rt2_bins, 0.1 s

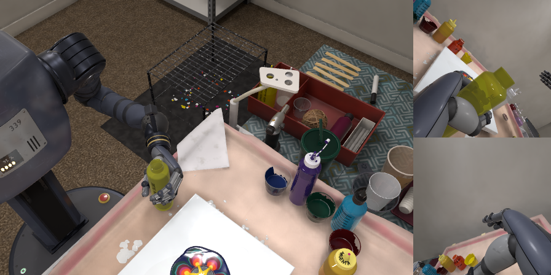R 572 -190 332, 28 91 -30, 96 -25 13, 96, tips 15 -12 123, 21 106 124, 4 106 125, -13 107 122, -28 104 102. L 359 148 124, 26 -96 -3, -97 -26 0, 6, tips 16 -31 122, 20 -56 124, 4 -47 121, -12 -50 121, -27 -66 109. Camera 743 -91 915, -40 45 -80, 77 64 -2

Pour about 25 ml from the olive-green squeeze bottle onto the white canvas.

0 128 128 128 128 128 128 0 128 128 128 128 128 128 128 128 128 128 128 128 128 128 128 136 132 140 134 128 129 255 128 128 128 128 128 128 128 128 128 128 128 128 128 128 128
